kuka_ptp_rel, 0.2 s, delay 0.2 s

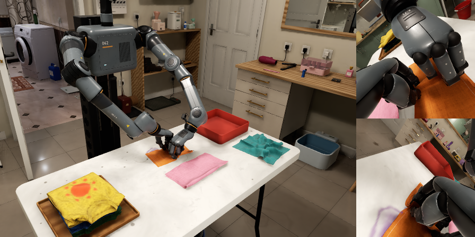R joints 71 41 -114 76 -12 21 71, 534 -14 17, 10 7 -99, 1 100 7, 0, tips 18 45 121, 25 60 124, 6 57 123, -14 42 57. L joints 70 14 -124 27 4 52 74, 615 -15 16, -4 -7 -100, 1 100 -7, 0, tips 18 -44 120, 25 -60 124, 6 -60 123, -14 -43 56. Torso joints 669. Base. Camera 1384 -797 735, -63 65 -43, 70 71 4

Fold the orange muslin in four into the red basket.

R: PTP_REL {A1 0.57, A2 0.55, A3 -0.15, A4 0.93, A5 -0.19, A6 -0.23, A7 0.41}
R: GRIP(0.4)
L: PTP_REL {A1 1.51, A2 2.19, A3 1.02, A4 4.46, A5 -1.09, A6 -1.87, A7 0.40}
